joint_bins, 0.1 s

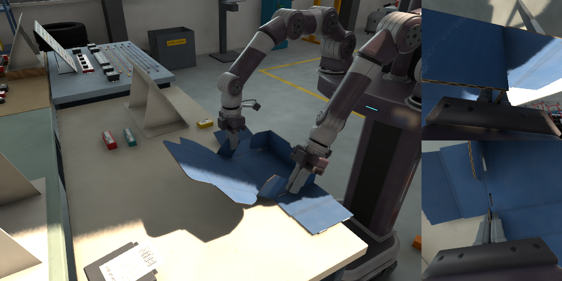R joints -7 52 22 56 0 53 6, 566 -128 860, -4 0 -100, 0 100 0, 6. L joints -13 9 83 62 -113 10 124, 505 122 824, 52 4 -85, -1 100 4, 7. Torso joints 701. Base. Camera 1014 622 1404, -37 -77 -52, -89 45 -3

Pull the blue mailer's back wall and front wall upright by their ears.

128 127 129 129 128 126 128 0 128 130 126 128 129 128 127 17 128 128 128 128
